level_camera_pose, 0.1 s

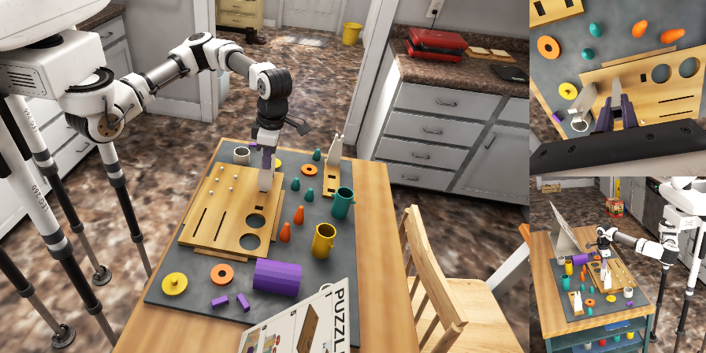R 42 532 671, 0 100 1, -17 0 -98, 14. Base. Camera 672, 4 66 75, 100 -7 0
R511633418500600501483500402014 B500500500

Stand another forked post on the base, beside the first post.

R511633418500600500483500402000
